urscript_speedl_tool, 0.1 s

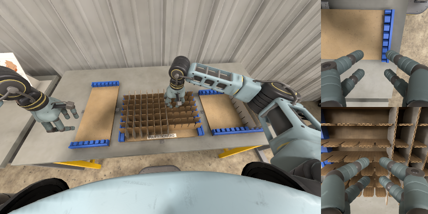R 70 481 334, 0 100 1, -100 0 -9, 15, tips 18 -16 131, 19 15 131, -19 16 131, -19 -16 131. L -374 412 191, 0 100 0, 9 0 -100, 34, tips 19 25 131, 19 -25 131, -19 -25 131, -19 25 131. Base. Head -4 57. Camera 593, 0 84 54, 100 0 0

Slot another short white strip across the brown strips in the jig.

speedl(in_tool([0.007, -0.221, -0.001, -0.03, 0.06, 0.00]), a=5) # right
rq_move(240) # right
set_thumb([0.000, 0.010, -0.020]) # right
set_index([0.000, -0.030, -0.020]) # right
set_middle([0.000, -0.020, -0.020]) # right
set_ring([0.000, 0.020, -0.020]) # right
speedl(in_tool([0.000, 0.000, 0.000, 0.00, 0.00, 0.00]), a=5) # left
rq_move(177) # left
set_thumb([0.000, 0.000, 0.000]) # left
set_index([0.000, 0.000, 0.000]) # left
set_middle([0.000, 0.000, 0.000]) # left
set_ring([0.000, 0.000, 0.000]) # left
set_base([0.000, 0.000, 0.00])
set_head([0.00, 0.00])
